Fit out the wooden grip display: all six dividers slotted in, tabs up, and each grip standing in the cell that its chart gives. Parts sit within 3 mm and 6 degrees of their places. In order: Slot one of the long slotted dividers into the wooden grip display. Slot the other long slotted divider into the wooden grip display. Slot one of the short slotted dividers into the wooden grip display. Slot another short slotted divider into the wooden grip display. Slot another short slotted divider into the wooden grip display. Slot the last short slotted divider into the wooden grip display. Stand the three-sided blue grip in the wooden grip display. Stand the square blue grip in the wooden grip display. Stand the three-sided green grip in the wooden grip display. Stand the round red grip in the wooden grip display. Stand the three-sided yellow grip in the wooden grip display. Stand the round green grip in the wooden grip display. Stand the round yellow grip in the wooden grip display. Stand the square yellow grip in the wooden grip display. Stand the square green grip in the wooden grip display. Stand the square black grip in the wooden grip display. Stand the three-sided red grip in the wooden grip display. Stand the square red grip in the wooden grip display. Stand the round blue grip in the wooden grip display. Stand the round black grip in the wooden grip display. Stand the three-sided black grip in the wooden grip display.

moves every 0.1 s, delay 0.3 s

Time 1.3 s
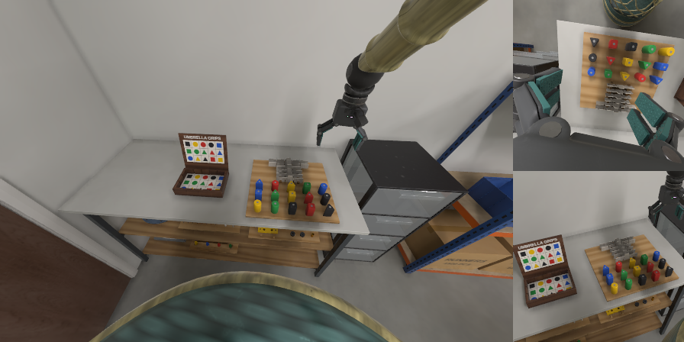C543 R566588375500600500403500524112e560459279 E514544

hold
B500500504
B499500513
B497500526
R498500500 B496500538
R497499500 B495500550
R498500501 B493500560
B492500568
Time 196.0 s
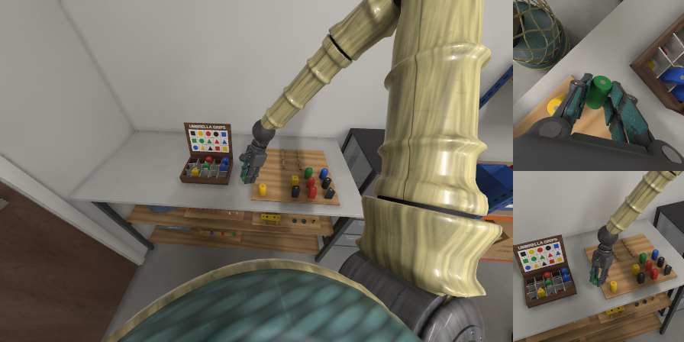C545 R487642380469594485456500590032e566491354 E476546

R510499509493504517500e564548500
R510500509493504517500e564555498
R511500510493503518500e560558495
R511500510493503518500e554559492
R511500510493503518500
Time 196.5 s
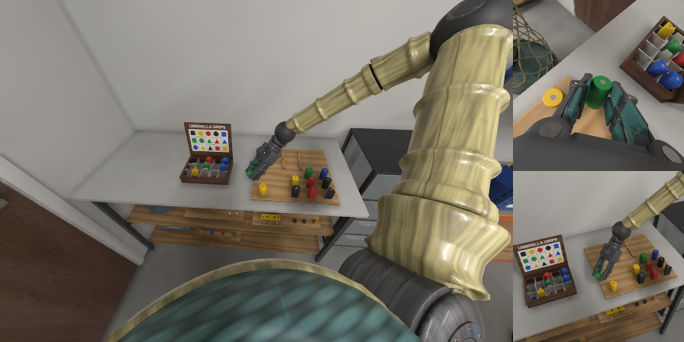C545 R492641385441577476461500592032e600512357 E476546

R510501508494503517500
R510504508494503516500
R512509510496503512500
R513514511497502508500
R509517508499501504500
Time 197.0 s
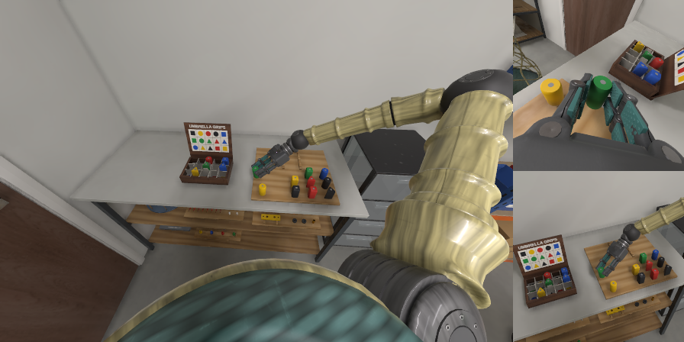C545 R498641391419551471466500594032e626542353 E476546

R504517504
R501513501
R500509500
R500505499
R500502499
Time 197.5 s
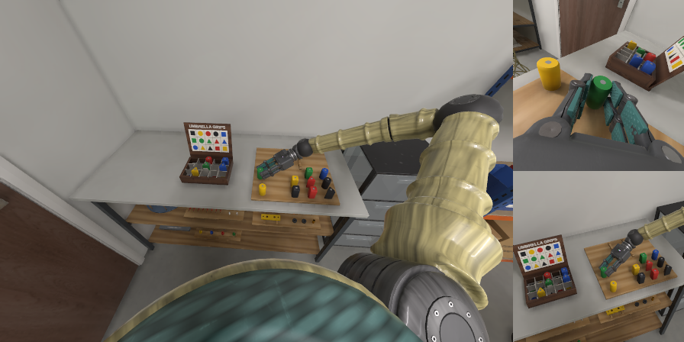C545 R503649395413541471468500595032e631555352 E476546

R499501500500500500500
hold
hold
hold
R500501499500500500514
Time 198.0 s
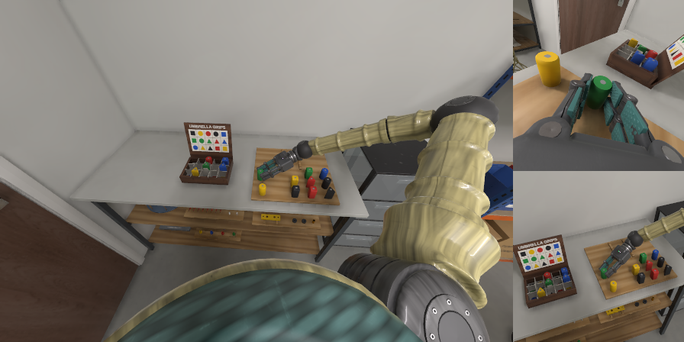C545 R503651395413541472469500595032e631556353 E476546

hold
hold
hold
R499499499
hold
hold
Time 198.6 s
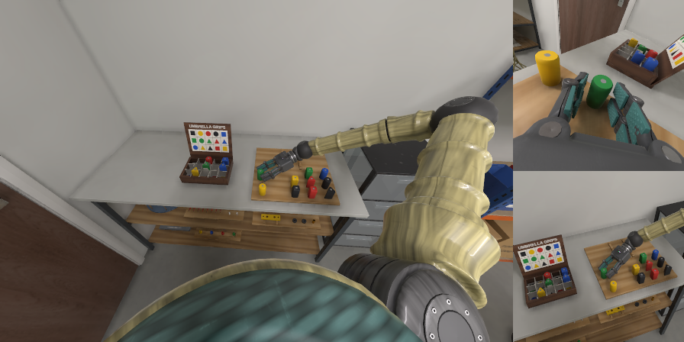C545 R503651395413540472469500595046e631557353 E476546

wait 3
R498499499
hold
R499500500
R500500500
hold
R500498499500500500497
R500496500
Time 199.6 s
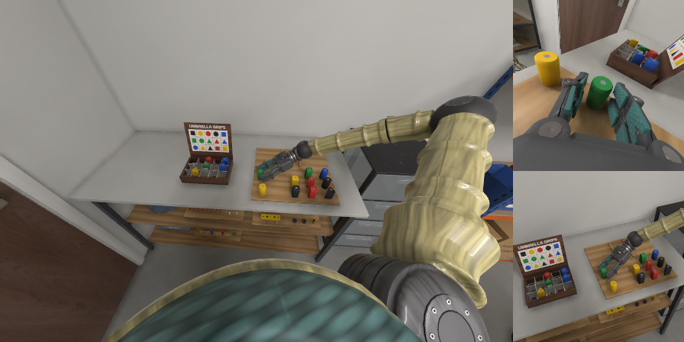C545 R503651395413541471469500595046e630556353 E476546

R501491500
R503484501e508496492
R505476501500500499500
R506468502500501498500
R504470502502502494500
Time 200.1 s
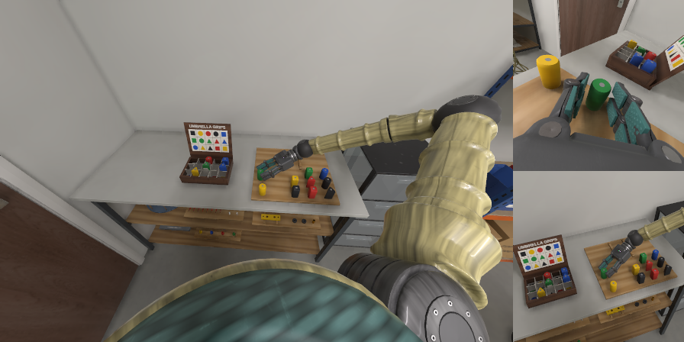C545 R503649395413541471469500595043e631556352 E476546

R502480501504503489500
R501488501504505484500
R501490501504506482500
R500490500504506482500
R499490500504506482500e464436499
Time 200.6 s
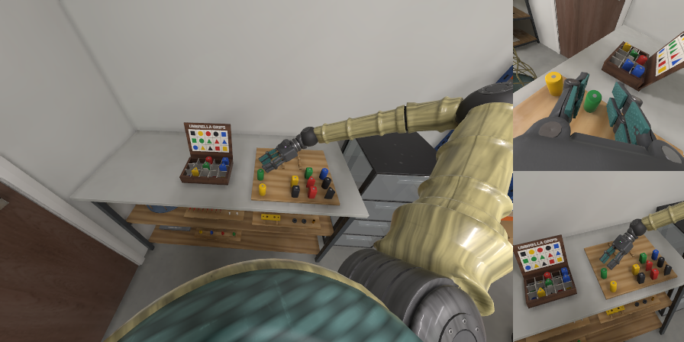C545 R506636396417551477473500596043e635546346 E476546

R498492500504506481500e455434500
R495496498503505482500e449440502
R493500498503505482500e441444503
R492504497502506483500
R493505498502506483500e430454503
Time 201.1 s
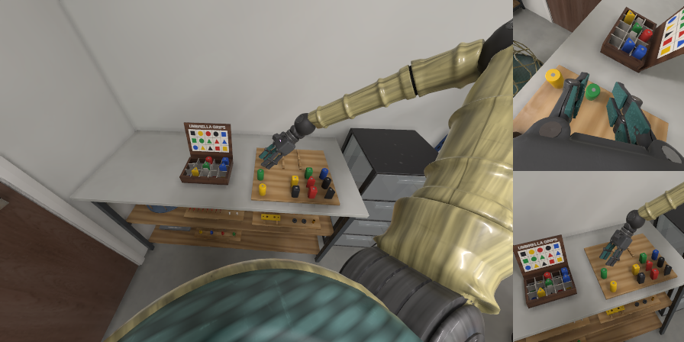C545 R506632396437577490484500599043e619515345 E476546

R493506497501505482500e429461502
R494507497501506481500e426467501
R494508498501506482500
R494506499501505483500
R494506498500505484500
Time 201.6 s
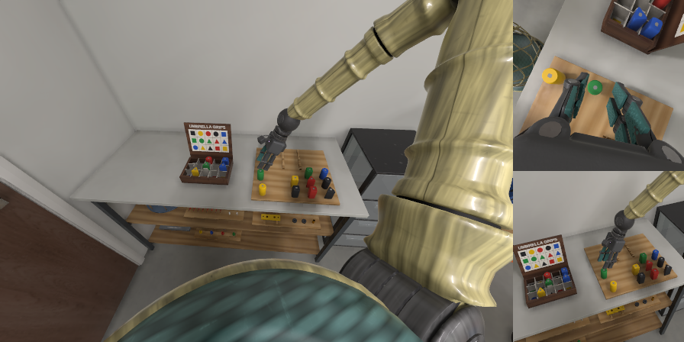C545 R503635395464593498494500600043e586490347 E476546

R494506497500505485500
R496505498500504488500
R497503499499503491500
R498502499499502494500
R499502499500501497500
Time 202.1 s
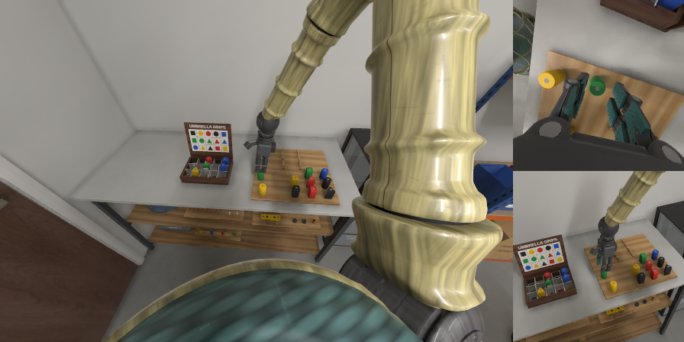C545 R500639394493600501504500600043e545478345 E476546

hold
hold
hold
hold
hold
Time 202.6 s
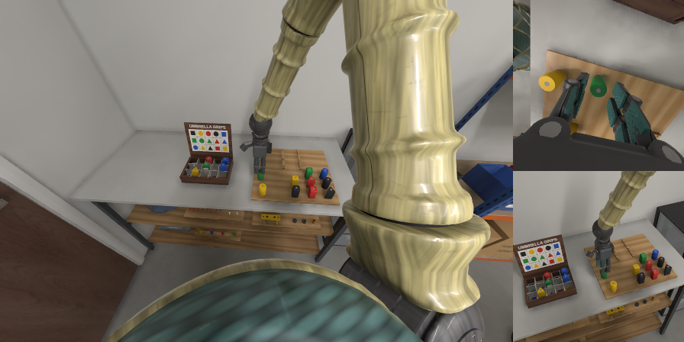C545 R499640394500600500507500600043e531478343 E476546

R500500500
R502500501
hold
R502500500
hold
hold
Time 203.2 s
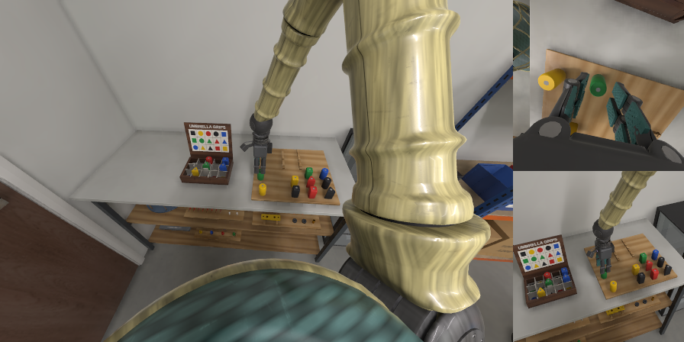C545 R500640394500600500507500600043e531478343 E476546

hold
R500500500
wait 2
R500503500
R500507499
R500510499
R500512500
R500510500
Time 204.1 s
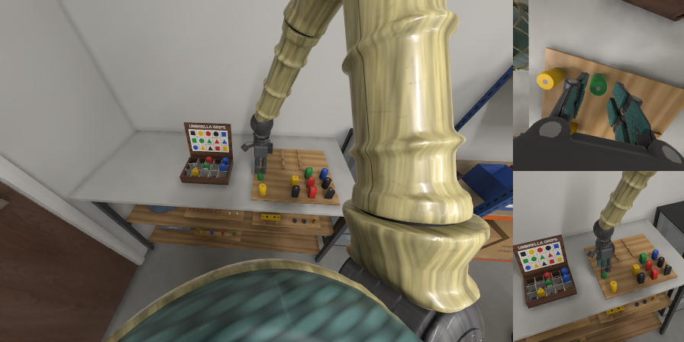C545 R500641394500600500507500600043e532478344 E476546

R500507500e499505505
Re500503503
R500501499
R499500499500500499460
R499500500500500499460
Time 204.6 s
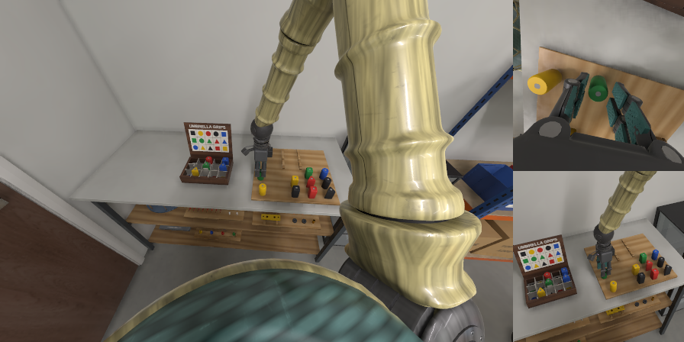C545 R501646394500600500507500600043e530481347 E476546

R499500500500500500460
R500500500500500500469
hold
hold
hold
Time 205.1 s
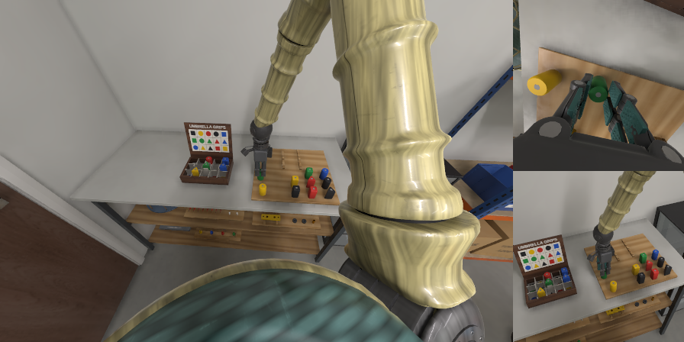C545 R500646394500600500507500600030e529481347 E476546

hold
hold
R500498499
R500494499
R500486500
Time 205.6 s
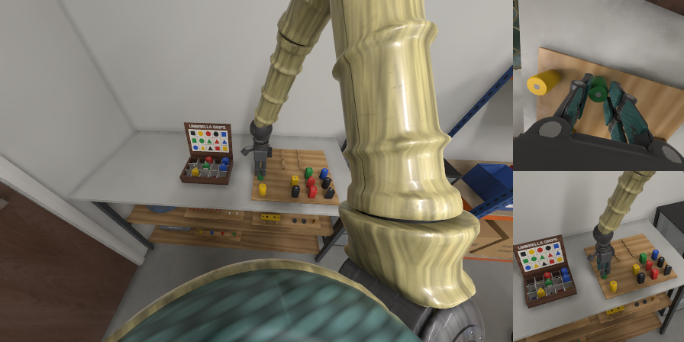C545 R500646394501600500507500600030e529481347 E476546

R498478501e512489489
R489471502499500501500e511486486
R479467503e503487485
R465471506498500500500e491492489
R453479508e481500496
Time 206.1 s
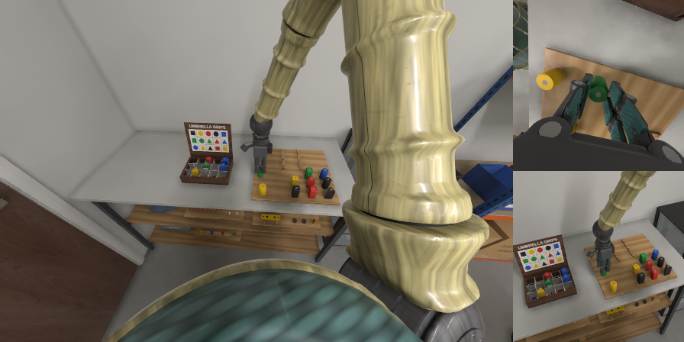C545 R500639394501600500507500600030e531478344 E476546

R447488510498500500500e474506502
R445494510e471510506
R445499510499500500500e470514508
R445500510499500501500e469516508
R444501510498500501500e469517508
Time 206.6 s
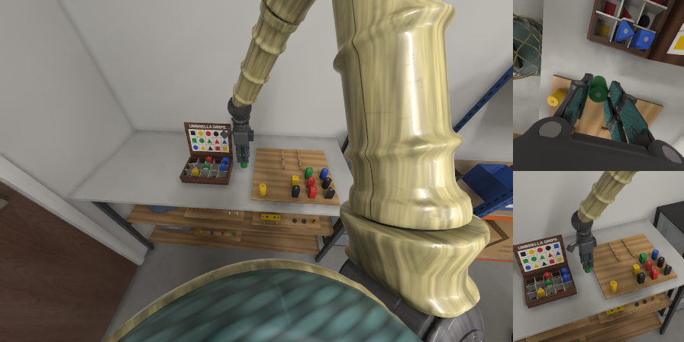C545 R478627398501600497507503600030e525476339 E476546

R445500510e469518508
R445500510499500501500e469520507
R446500509499500501500e470521506
R450501508e472521506
R456502508499500501500
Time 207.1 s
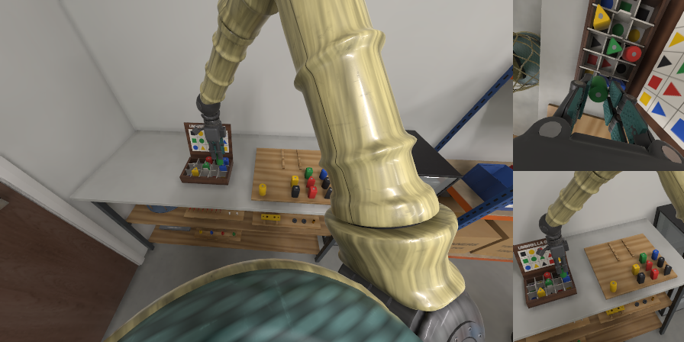C545 R448628403501600494507506600030e507485344 E476546

R465503506
R476504505
R486504503
R493504501
R498504500
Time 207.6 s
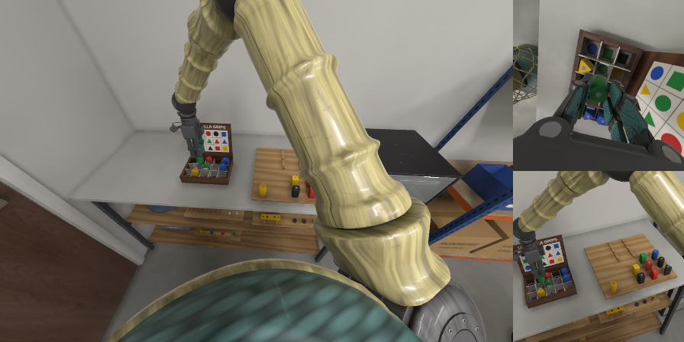C545 R425629407500600491507509599030e493495347 E476546

R500503500
hold
hold
hold
R500503500
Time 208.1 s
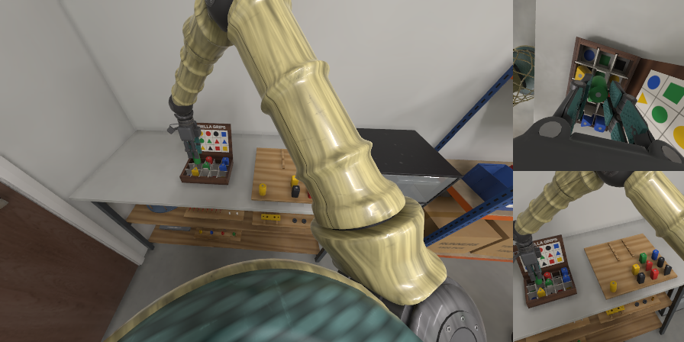C545 R422631408499600492507508599030e490498347 E476546

R499508500
R499515500
R500521500
R500523499
R500522499e496512507
R500517499e497510507
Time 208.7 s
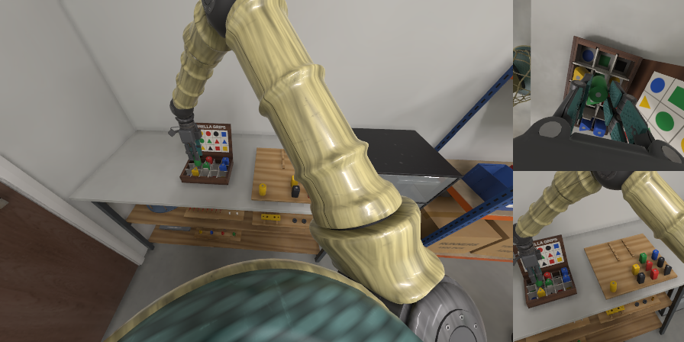C545 R422635408500600492507508599030e489500349 E476546

R500512500e498508505
R500509500e497506503
R500507499e498505502
R500503500e499502501
Re499502501
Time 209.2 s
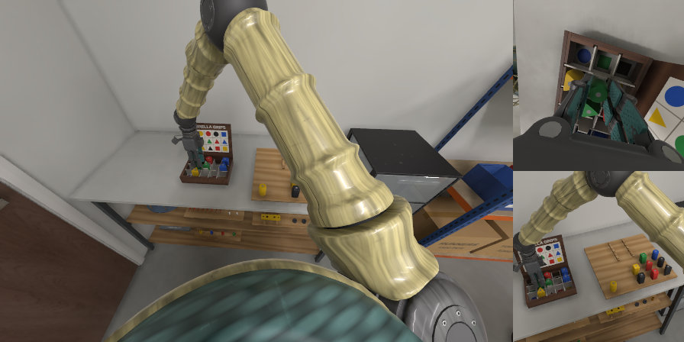C545 R422645408499600492507508599030e486506352 E476546

hold
hold
R500502500500500499510
R500502500500500499504
hold
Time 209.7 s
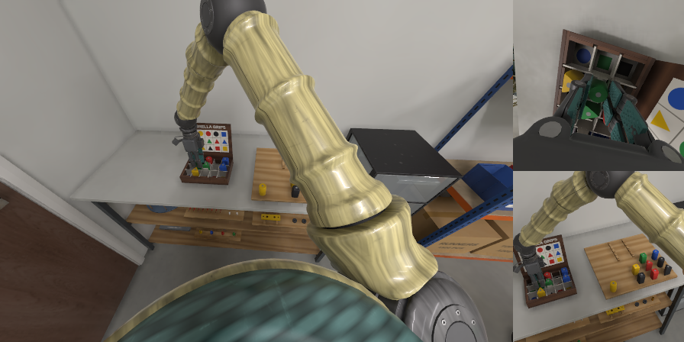C545 R422646408499600492507508599030e486507352 E476546

hold
hold
hold
hold
hold
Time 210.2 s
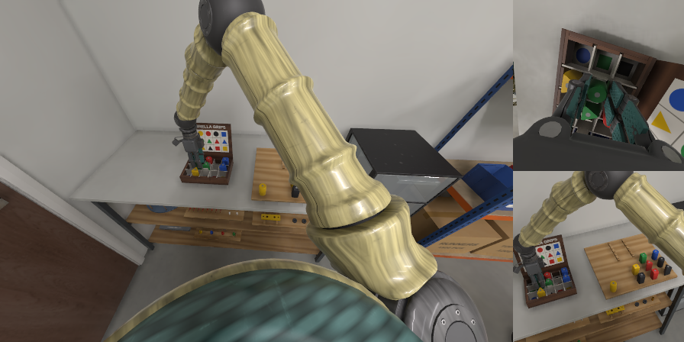C545 R422646408500600492507508599034e485507352 E476546

hold
R500498500
R500495500
R501489500
R504484499500500500509
R513482494501500500500
R525484489e520476493
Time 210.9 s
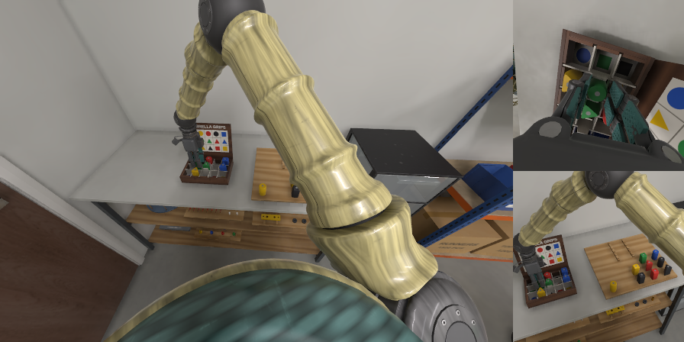C545 R422645408500600492507508599034e486507352 E476546

R536487484501500500500
R542492481501500500500
R545497478501500500500
R547499477501500500500
R548499477e526478491
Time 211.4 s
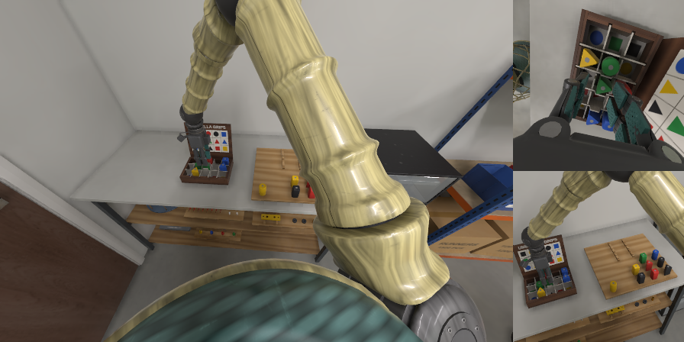C545 R434637403500600493507507600043e493496348 E476546

R548499477501500499500e526480491
R548500478501500499500
R547500477501500499500
R548500477501500499500
R548500477
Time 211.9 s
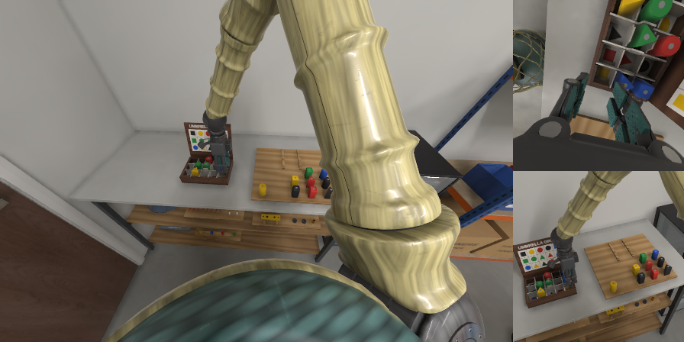C545 R459637391500600496507504600043e507483342 E476546

R548500478501500500500
R546500478e523486490
R542500479501500499500e521489491
R537501482
R529502486
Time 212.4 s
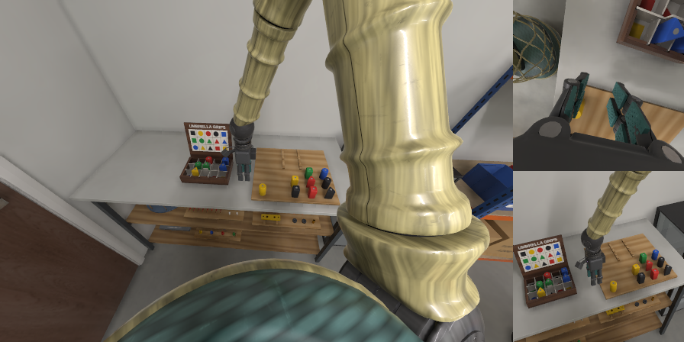C545 R485637379499600499507501600043e519474336 E476546

R521503490500500499500
R512505494
R505505497
R502504499
R501503500
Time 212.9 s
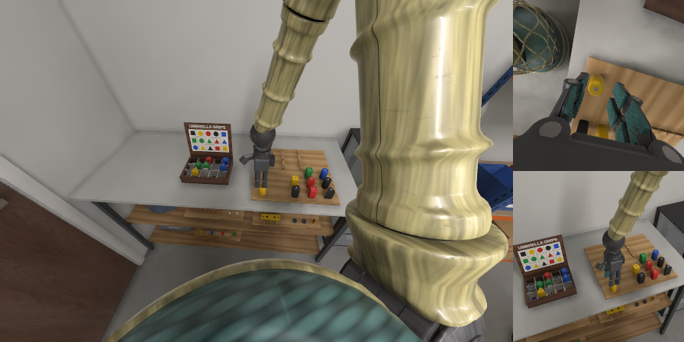C545 R501638371500600500507500600043e528470333 E476546

R500502500
hold
hold
hold
R500504499
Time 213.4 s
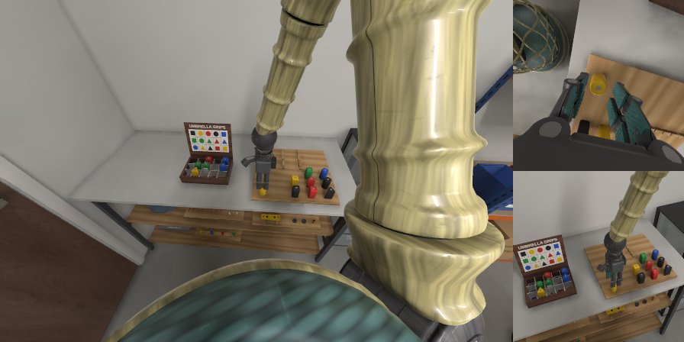C545 R502640371500600499507501600043e527471334 E476546

R500508499
R499512500
R499513500501500500500
R500511500
R500508499
R500504500
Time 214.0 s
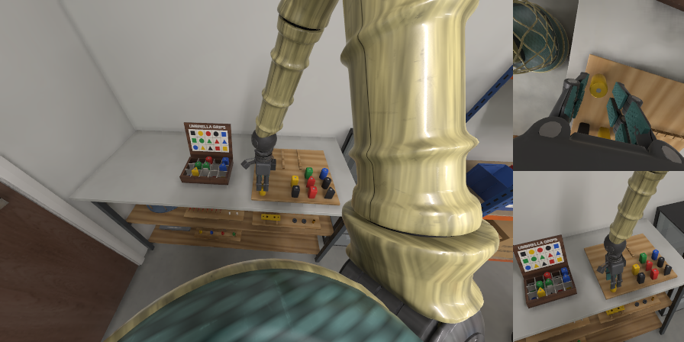C545 R502643371501600499507501600043e525473336 E476546

hold
hold
R499500499500500500460
R500500499500500500460
R500500500500500500460
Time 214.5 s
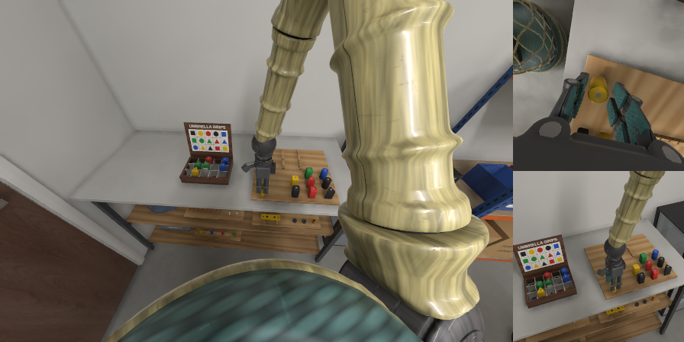C545 R502647371501600500507500600043e523475338 E476546

R500500500500500500490
R500499500500500500490
R500499500500500500490
hold
hold
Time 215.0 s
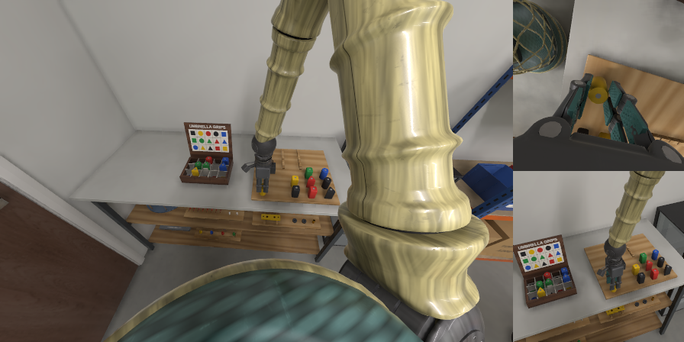C545 R502647371500600500507500600030e523475338 E476546

R499500499
hold
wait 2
R500497500
R500494500
R500486500
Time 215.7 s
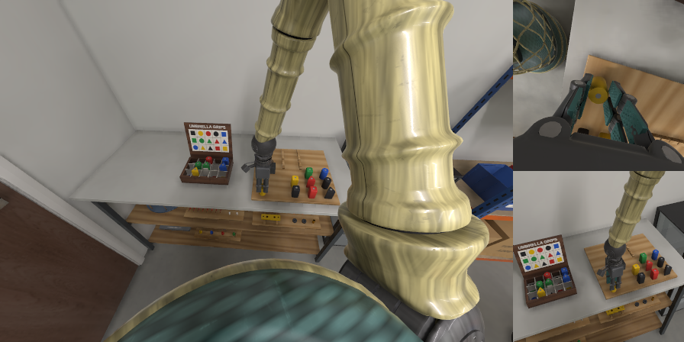C545 R502647371500600500507500600030e523475338 E476546

R498478501e516487487
R490470505499500500500e517485484
R481467511
R468471519498500500500
R458479525
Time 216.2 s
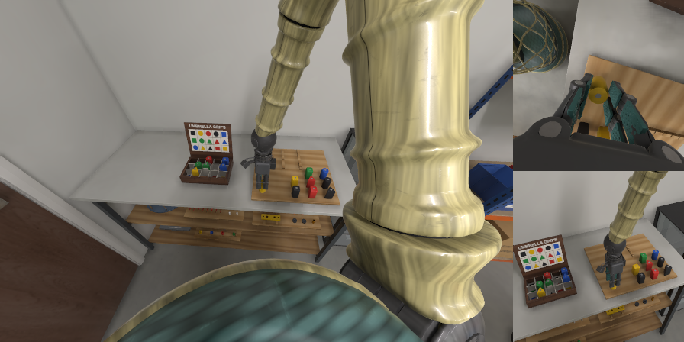C545 R502640371500600500507500600030e526471335 E476546

R453489528e485509510
R452495529499500501500e482514515
R452498530499500501500e478517517
R451499529499500501500e476520517
R450500529499500501500e475521517
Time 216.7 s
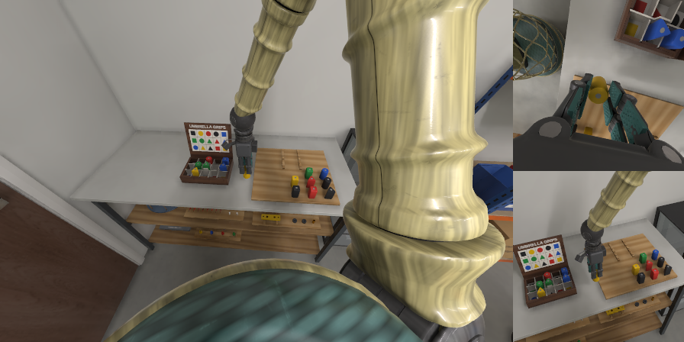C545 R482628383501600498507502600030e524470332 E476546

R451500529499500501500e475523517
R451500529499500501500e475524517
R452500529e474525516
R452500529499500500500e473527515
R452500529e474529515
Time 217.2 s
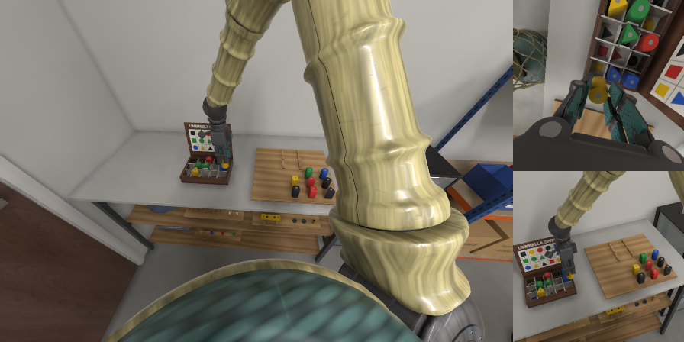C545 R455628399500600494507506600030e511480341 E476546

R455501527
R461502524500500501500
R470503518
R478504513500500501500
R488506507
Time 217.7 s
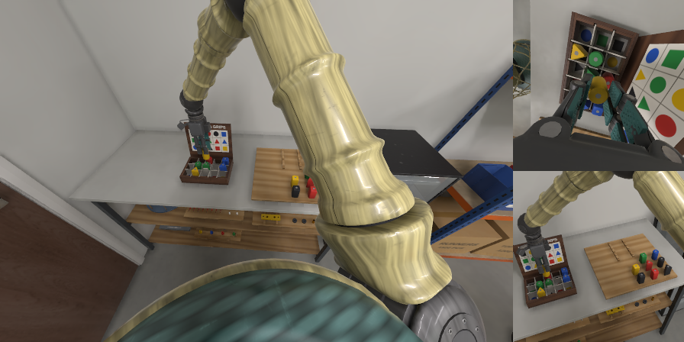C545 R430628414501600492507508599030e497495349 E476546

R495507503
R499506501
R500503500
R500501500
hold
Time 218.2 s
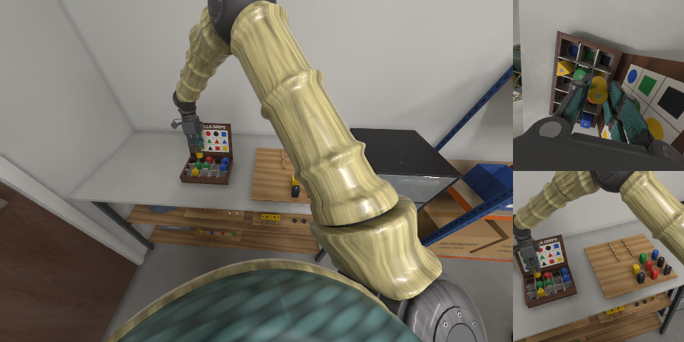C545 R422631419500600492507508599030e490504352 E476546

hold
R500504499
R500508499
R500515500
R500520500
R500523500e497513508
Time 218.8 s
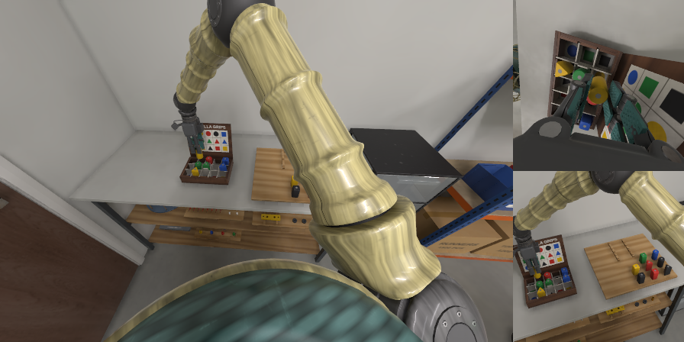C545 R422633419500600492507508599030e490505353 E476546

R500521500e498512507
R500517500e498510505
R500512500e498507503
R500508500e499504502
R500506499
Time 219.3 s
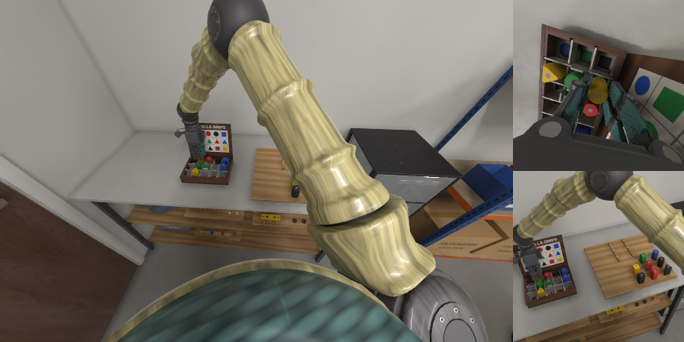C545 R422644419500600492507508599030e488510356 E476546

R500504500
hold
hold
R500502500500500500510
R500502500500500500503
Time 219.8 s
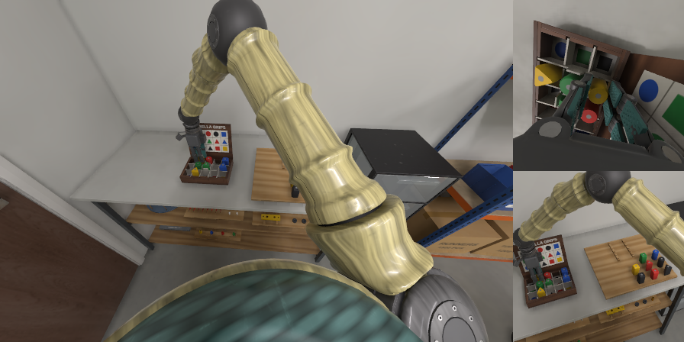C545 R422647419500600492507508599030e487513357 E476546

hold
hold
hold
hold
hold
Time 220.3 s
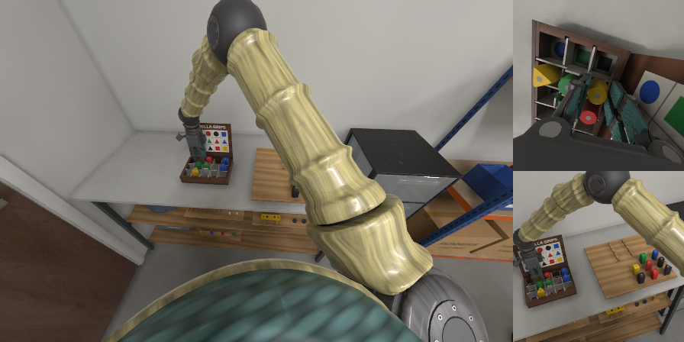C545 R422647419500600492507508599033e487513357 E476546

R500497500
R500494500
R501489500
R504484500500500500510
R515482497
R527482493501500500500
R538486489e526472494
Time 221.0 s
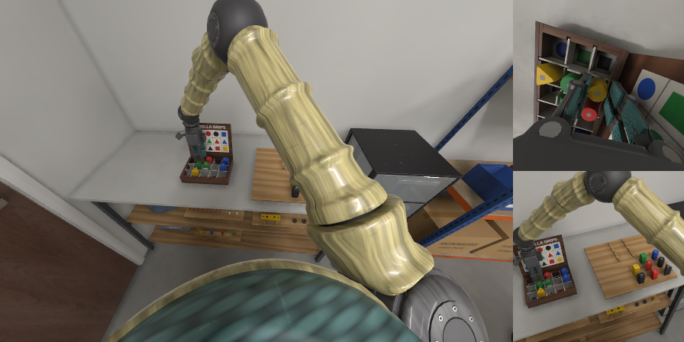C545 R422645419500600492507508599033e487512356 E476546

R544491486e530473494
R548496485500500500500e530475494
R550498485501500499500e529476493
R550499484501500499500
R551500484
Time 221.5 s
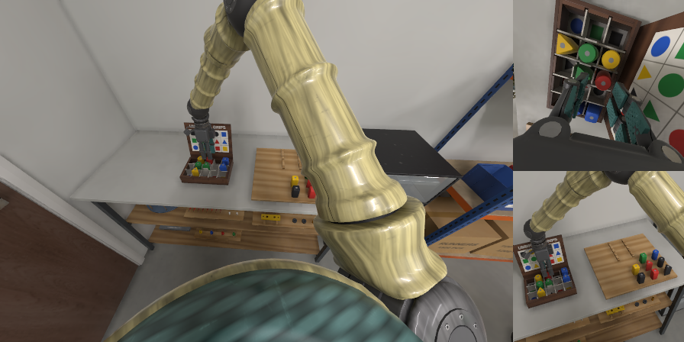C545 R438637415499600493507507600043e498499353 E476546

R551500484501500500500
R551499485
R551499484e530484493
R550500484500500499500e530486493
R551501484501500499500e529486492
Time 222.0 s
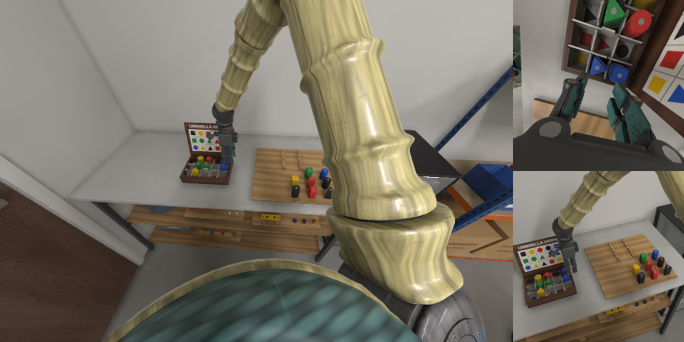C545 R465637406499600495507505600043e514487349 E476546

R550500484e528487491
R550499484501500499500e528488491
R550499484e528489491
R551500484e528489491
R552500484501501499500e529491491
